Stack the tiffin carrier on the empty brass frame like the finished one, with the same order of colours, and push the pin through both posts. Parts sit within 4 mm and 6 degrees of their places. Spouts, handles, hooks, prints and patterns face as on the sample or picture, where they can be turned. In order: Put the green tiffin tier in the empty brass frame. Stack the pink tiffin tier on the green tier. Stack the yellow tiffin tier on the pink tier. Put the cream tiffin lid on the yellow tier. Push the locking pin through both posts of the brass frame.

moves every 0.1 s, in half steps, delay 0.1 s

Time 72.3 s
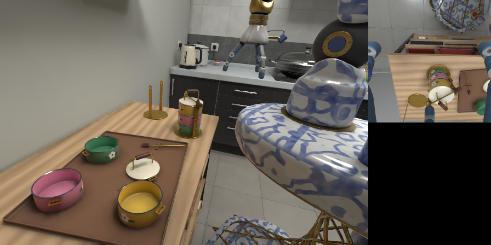C525 R561527428500600499430499428142t500418647i571541647m429541647e583416367

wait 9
R496500499
R480502491500502500500t500506500i495497500m505497500
R459506483500504500500t500512500i490494500m510494500
R436512471500504500500t500511500i490494500m510494500
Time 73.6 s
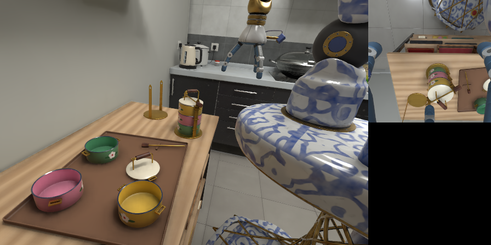C525 R558527427500600499429499429140t500422647i568539647m432539647e583416367

R416514462500506500500t500509499i492495499m508495499
R405516456500508500500t500500501i496498501m504498501
R401520455499508502500t500512502i481489502m519489502
R401520455499508502500t500498500i499500500m501500500
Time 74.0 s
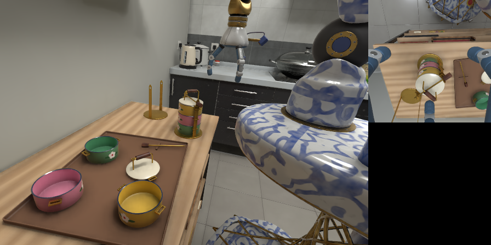C525 R543530420501600499427500432119t500432647i558533647m442533647e579416369

R401520455499508502500t500500499
R401524455499508502500t500497498
R403526456499508502500
R403526456499508502500
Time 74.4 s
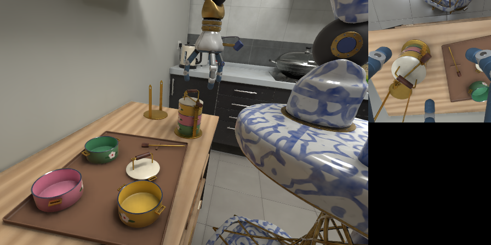C525 R519536409501600500422501437115t500433647i556533647m444533647e568418372

R402528458499508502500
R402530458499508504500
R405532456501508504500
R405534456501508503500
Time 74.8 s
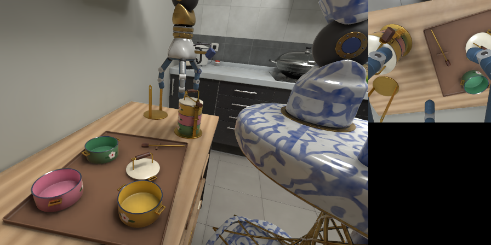C525 R501541401501600499419500442116t500434646i557533647m443533647e554423375

R404538458499508502500
R406540459499506502500
R408542460499506502500
R410548460499508502500e426556480
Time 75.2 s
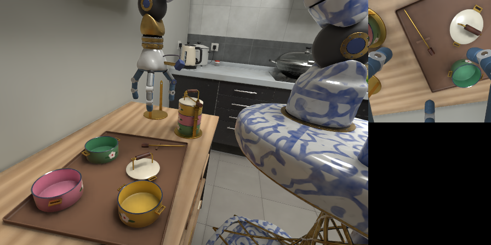C525 R478551390501600499415501447116t500434646i557533647m443533647e538432374

R411552463501508503500e430562477
R413554463501508503500
R415558464499508502500
R421562466499508502500
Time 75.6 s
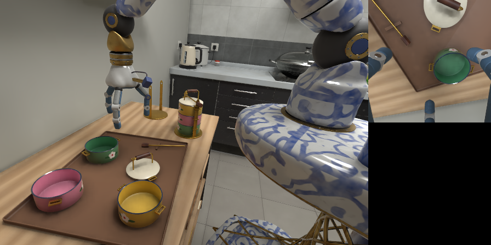C525 R461560383501600500412501452116t500434646i557533647m443533647e522446370

R428562470501508503500
R446552478
R464538486501504503500
R483518494
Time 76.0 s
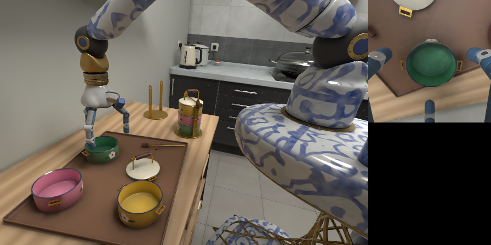C525 R445574375501600500410501456116t500434646i557533647m443533647e511463367

R494506500499500502500
R499500502
hold
R500502500t500505501i498499500m502499500
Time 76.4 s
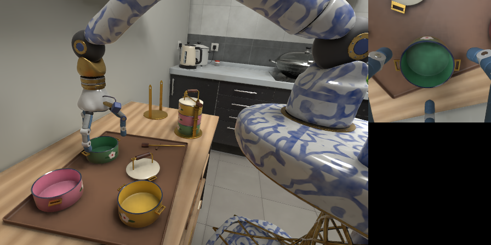C525 R444576375501600500410500457116t500434646i557533647m443533647e509466366

R500516506t500511501i494496500m506496500
R501534509499498502500t500513500i491494500m510494500
R502544507i490494500m510494500
R499540502i490494500m510494500
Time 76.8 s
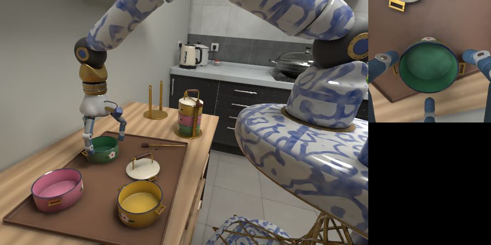C525 R444581376500600499410500456098t500445647i550529647m450529647e508468367

R500524500t500494500i497499500m503498500
R500510500t500508500i482490498m519489498
Rt500525497i467481491m535480491
Rt500533494i457476485m544475485
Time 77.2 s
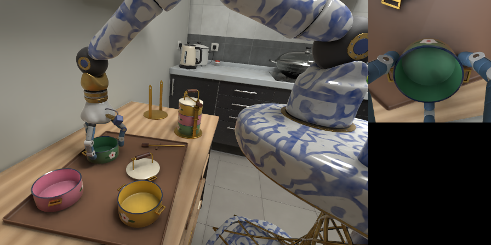C525 R443585376500600499410499456091t500445647i545526647m454526647e507472368

Ri458477485
R502500501t500531494
hold
R502498501
R501486503
R503470509
R509456530500498500500
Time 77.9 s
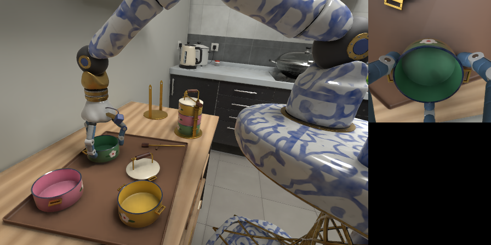C525 R444583377500600499410500456089t500446647i545525646m455526646e507471368

R515448551500496500500
R521440570500494500500
R524434581501494498500
R527434586501492498500
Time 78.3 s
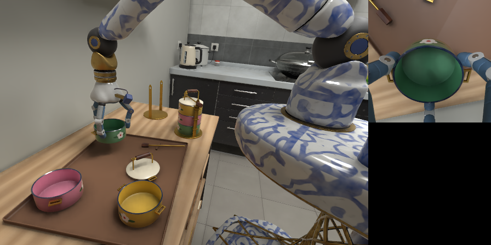C525 R448572389499600499412499453089t500446647i545525646m455526646e512463373

R528436587500492500500
R528436587500494500500
R528436587501494498500
R528440587501494498500
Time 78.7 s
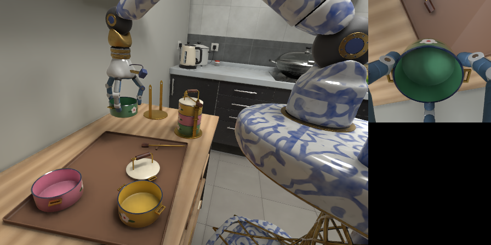C525 R453558408499600499414499448089t500446647i545525646m455526646e519454383

R528442589500494500500
R529446592500494500500e520492534
R530450596501492498500
R530458596501492498500
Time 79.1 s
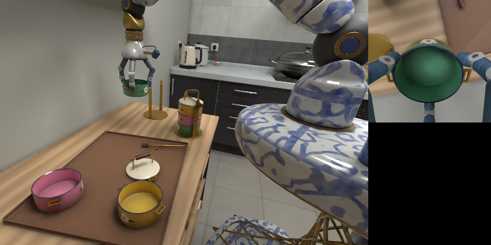C525 R459546427500600499417499444089t500446647i545525646m455526646e525451391

R532466601500494500500
R532476603500494500500
R532488603502494501500
R532502601502494501500
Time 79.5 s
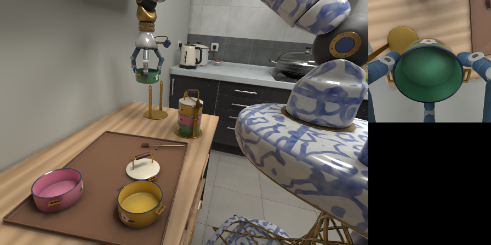C525 R465539447500600499420499440089t500446647i545525646m455526646e529454401

R531514592500494500500
R523520573501496498500
R516518549503496499500
R507508523502498501500i458478486
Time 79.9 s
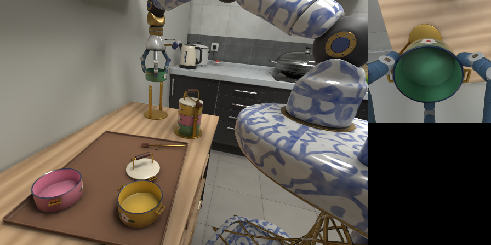C525 R472542468500600499423499436089t500446647i545525646m455526646e530466412

hold
hold
hold
R497514501501498503500
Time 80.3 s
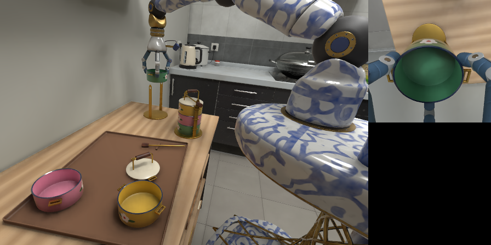C525 R472543470500600499423499436089t500446647i544525646m454526646e530468414

R493528502
R495536503
R498538499
R500532500
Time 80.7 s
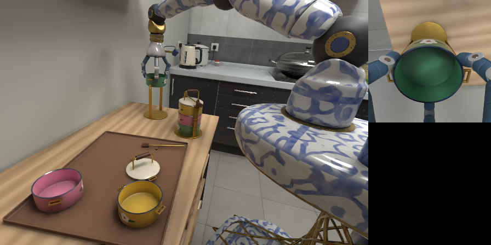C525 R471549470499600499424499435089t500446647i544525646m454526646e530470415

R500526500
R500524500
R500526500
R500540500
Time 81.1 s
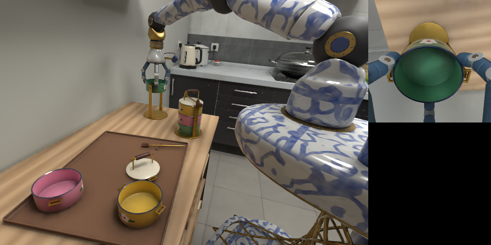C525 R471555470499600500424499435089t500446647i544525646m454526646e529473415

R500556500
R501566498
R501570498
R500570500
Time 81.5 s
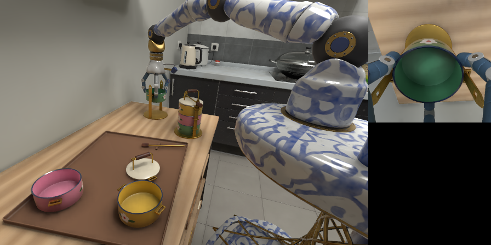C525 R471568470499600500424499435089t500446647i544525646m454526646e528478416

R500566500
R500554500
R500540500
R500526500
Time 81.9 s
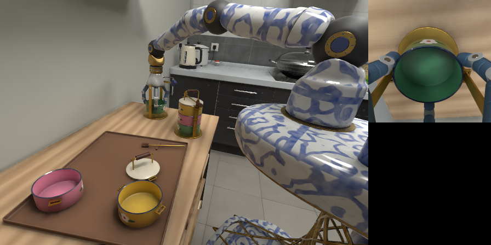C525 R471582470499600499424499435089t500446647i544525646m454526646e526487418

R500514500
R501506498
hold
R500500500m543477485
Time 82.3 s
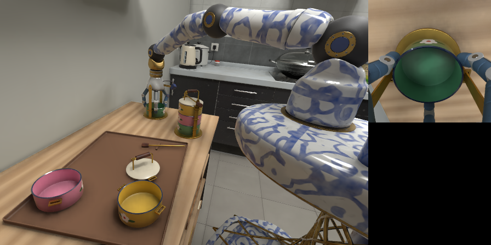C525 R472585470499600500424499435089t500446647i544525646m454525646e526490418

hold
Rt500523497i468483491m534482491
Rt500508500i488494499m512493499
R500498500t500499500i500500501m499500500
Rt500499500i501501500
R500498500t500499500i501501500m499501500
Rt500498500i501501500m499501500
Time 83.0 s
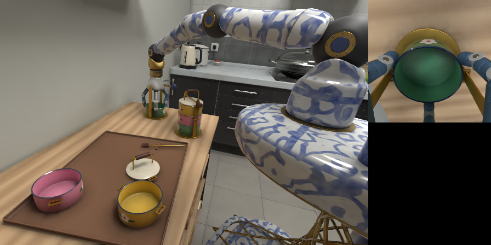C525 R471585470499600500424499435094t500443647i546526647m452527646e526490418

R500494500t500495500i506503500m496503500
R500476500t500489500i512507500m490506500
R501456496t500492500i510506500m491506500
R502436482m495504500
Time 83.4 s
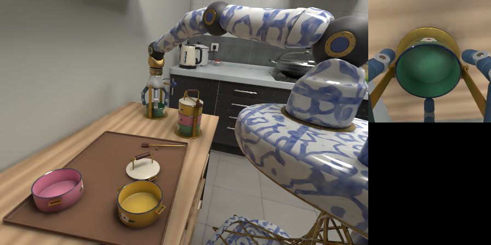C525 R471581470499600500424499435110t500435647i554531647m446531647e526488418

R502426463500502500500
R493432437498504499500
R486448413498504499500
R478466400498504499500
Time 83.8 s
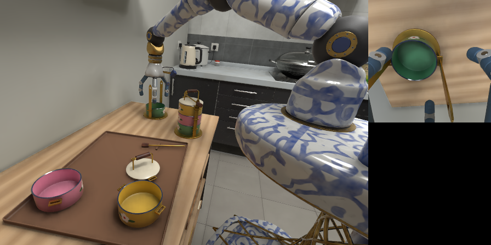C525 R471567459499600500422499437116t500434647i557533647m443533647e527471413

R475476395499504497500e485446436
R473486395499506497500
R470492391498506499500
R469496395500504500500
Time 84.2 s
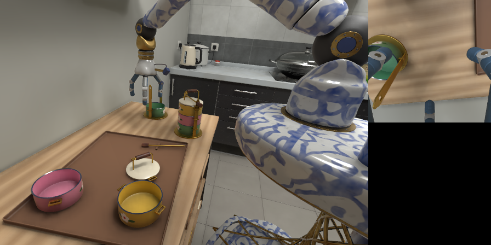C525 R465563436499600500420499440116t500434647i557533647m443533647e525459400

R465500396500504500500
R460504397498506499500
R458506398498506499500
R453510400498506499500
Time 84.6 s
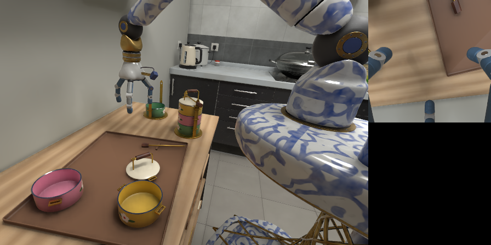C525 R457563414499600500417499444116t500434647i557533647m443533647e520455388

R447510403500506500500
R444510406500504500500
R442512407500504500500
R440514407500506500500
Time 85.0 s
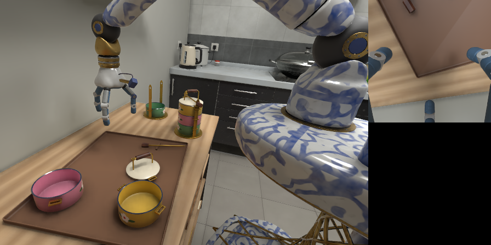C525 R446565393500600500415500447116t500434647i557533647m443533647e514459377

R440514407
R444514406499504502500
R446514407499506502500
R451514404499506502500
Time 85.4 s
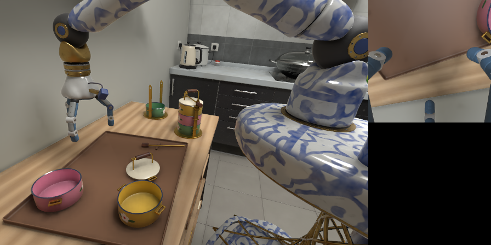C525 R435568375501600500414501450116t500434647i557533647m443533647e507470366

R459516400499504502500
R473518396500504500500
R490520396498506499500
R517522402497506501500
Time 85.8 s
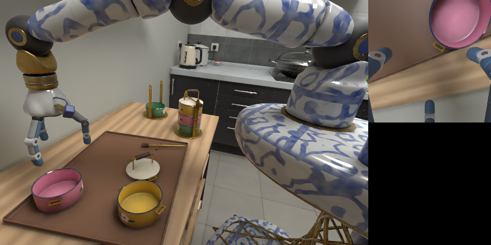C525 R426572350501600500411501454116t500434647i557533647m443533647e503484355

R541520414499504502500
R547514440499504502500
R540508467e515456473
R523504487
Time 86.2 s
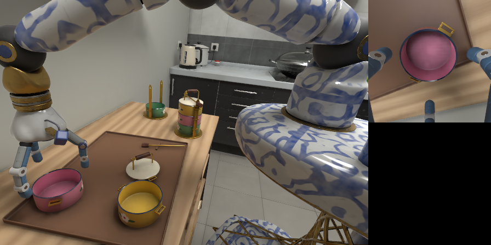C525 R432576335500600500410500457116t500434647i557533647m443533647e505479346

hold
hold
hold
R499516502501502498500t500504500i499499500m502499500
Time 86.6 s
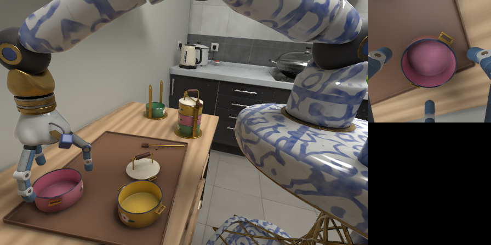C525 R435577333500600500410500457116t500434647i557533647m443533647e507476344

R499536502t500510500i494496500m507496500
R499542502t500512500i491494500m510494500
R500536500t500509500i490495500m510494500
R500522500t500505500i490495500m510494500
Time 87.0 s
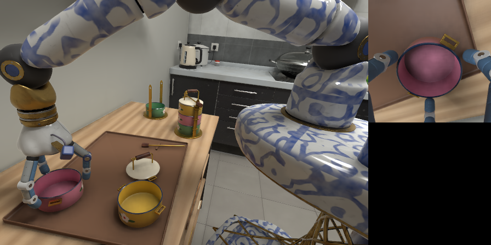C525 R435583334501600500409501458099t500444647i551529647m450529647e505481344

Rt500495500i497499500m503498500
Rt500509500i482489498m519489498
Rt500524497i465480491m535480491
Rt500533494i457476485m543476485
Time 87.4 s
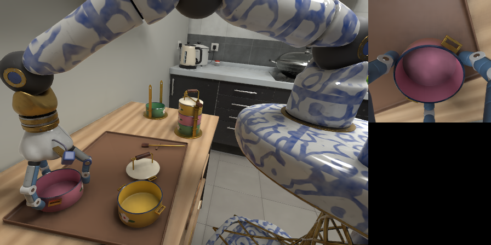C525 R435585334501600500409501458092t500444647i547526647m454526647e505483344

Rm541478485
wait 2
Rt500530495i458477486
R502496501
R501486503
R502474507500502500500
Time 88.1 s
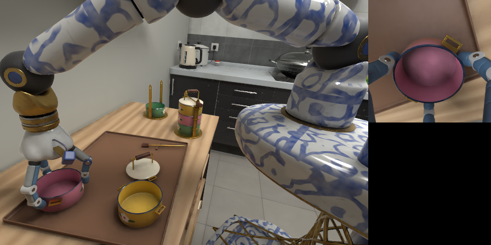C525 R435585334501600500409501458089t500446647i546525647m456524647e505482344

R508468526500506500500
R514462549500508500500
R519456571501512498500
R525452586501516498500
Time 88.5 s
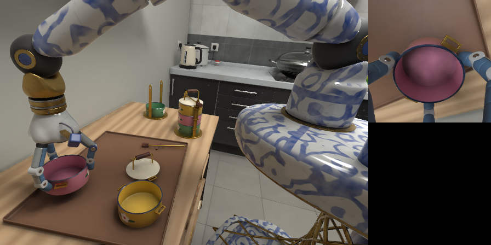C525 R437578341501600500407501462089t500446647i546525647m456524647e506475346

R525452592500516500500
R525450592500516500500m542479485
R527452593501516498500
R527452591501516498500
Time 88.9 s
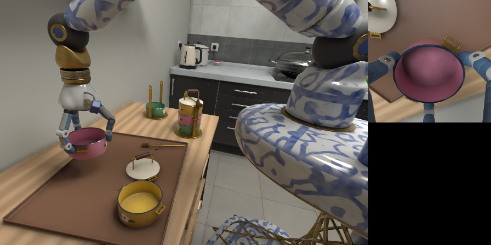C525 R443567361500600500403500474089t500446647i546526647m456524647e510462356

R527454591500514500500
R525454592500514500500
R524454594501516498500
R525454592501516498500
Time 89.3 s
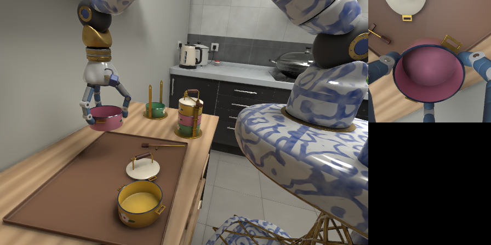C525 R448557381500600499401500485089t500446647i546526647m456524647e516453365

R527456593500516500500
R526458595500516500500
R528464595501516498500
R525466597500516500500e512494533
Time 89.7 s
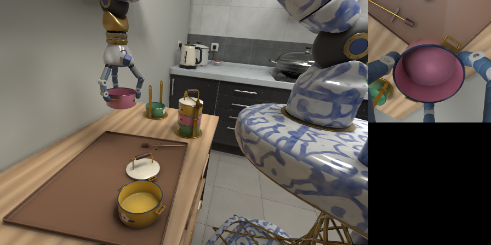C525 R454548401501600499400501497089t500446647i546526647m456524647e521449374

R527468599500516500500
R527472599500516500500
R527476599502516501500m542480485
R529480600502516501500
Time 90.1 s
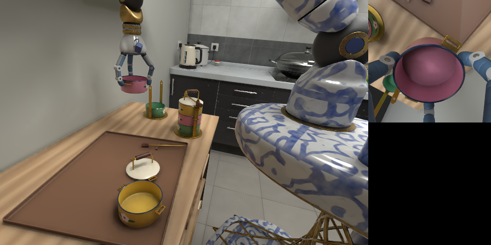C525 R459542423500600499400500510089t500446647i546526647m456524647e523448383

R528484602501516498500
R528490602501516498500
R528498602500514500500
R528504602502514501500
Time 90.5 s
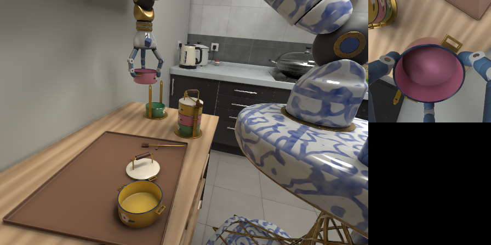C525 R465539445501600499402501521089t500446647i546526647m456524647e525453394

R527512599502516501500
R523516590502516501500
R519516569500512500500
R512514548500506500500
